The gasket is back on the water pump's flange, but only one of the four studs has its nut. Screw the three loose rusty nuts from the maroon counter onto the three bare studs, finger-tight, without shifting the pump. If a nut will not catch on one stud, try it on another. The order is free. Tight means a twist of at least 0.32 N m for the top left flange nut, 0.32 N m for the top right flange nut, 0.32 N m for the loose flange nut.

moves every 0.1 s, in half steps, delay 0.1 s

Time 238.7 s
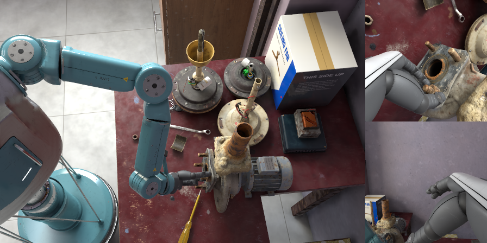C566 R431677243540560569590460483096t515488623i521606624m504606625e337708201 L517779322599514506515403480020t523475624i515427625m506455566e480702363

Li500498500m500501505
L494500503t496501500m500501505
L489498507m500501504
L491498505t498500500i500503500
L496498502i500504500
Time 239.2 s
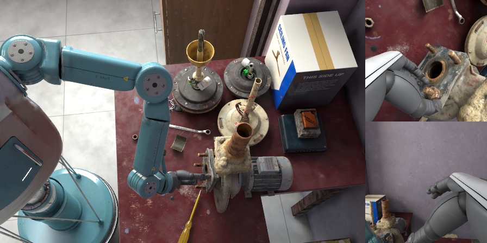C566 R431677243540560569590460483096t515488623i521606624m504606625e337708201 L516779323599515506515403480022t516478624i515425625m506456574e480702364

hold
hold
L474496499
L447492496498498502500
L433488494491492509500
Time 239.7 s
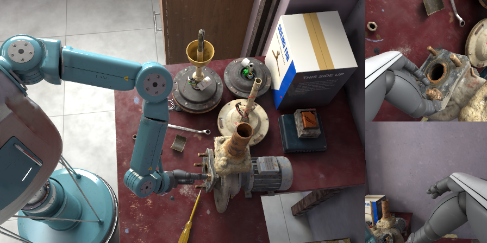C566 R431677243540560569590460483096t515488623i521606624m504606625e337708201 L510778322599515507516403480021t515478624i515429625m506456574e480702364

L433486494486484514500e502492502
L447488496482480518500
L465492496481478522500
L475494497479476523500
L479496496479476523500
